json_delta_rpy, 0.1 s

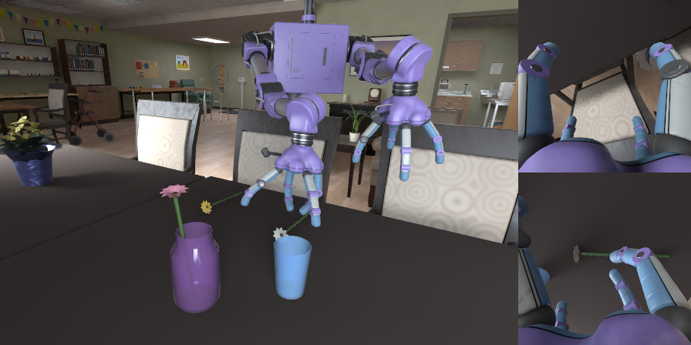R 776 -196 830, 11 -9 -99, -14 99 -10, 149, tips 0 -141 158, 27 0 179, 0 27 179, -140 0 160. L 747 101 968, -12 12 -99, -34 -94 -8, 195, tips 0 110 179, 110 0 179, 0 -110 179, -110 0 179. Camera 1517 -376 1177, -95 10 -31, 10 99 2

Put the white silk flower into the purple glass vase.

{"right": {"position": {"x": 0.2, "y": -0.4, "z": -4.9}}}
